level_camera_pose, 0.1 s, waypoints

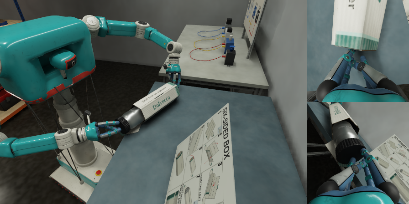R -180 575 582, 95 -1 31, 31 1 -95, 0, tips 0 19 114, 18 0 131, 0 24 131, -18 0 131. L 101 567 898, -4 87 -49, -99 -11 -10, 0, tips 0 -21 112, 17 0 130, 0 -24 130, -18 0 131. Base. Camera 1430, -1 60 80, 100 2 0
R455644395595499531531501405000t500500500i500500500m500500500r500500500 L525642475496587451401489490000t500500500i500500500m500500500r500500500 B500500500

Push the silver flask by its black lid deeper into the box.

R462644403595499531531501405000t500506495m500493498r504500499 L525642475495587451401488490000t500499499i501500500m500502499r499500500 B501500500
